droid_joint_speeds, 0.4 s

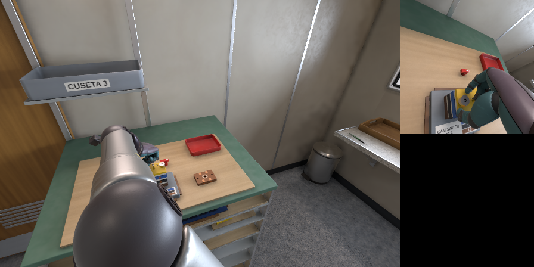R joints -59 30 -50 88 -8 48 56, 587 138 131, 0 0 -100, 84 -55 0, 21, tips 15 22 124, 15 72 126, 6 43 74, -10 40 66, -21 39 59. Torso joints 600. Base. Camera 26 125 625, 79 -29 -55, -34 -94 0

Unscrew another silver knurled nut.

[0.00, 0.00, 0.00, 0.00, 0.00, 0.00, 0.00, 0.97, 0.001, 0.033, 0.000, 0.003, -0.033, 0.000, 0.000, 0.000, 0.000, 0.000, 0.000, 0.000, 0.000, 0.000, 0.000, 0.000, 0.000, 0.000, 0.000]
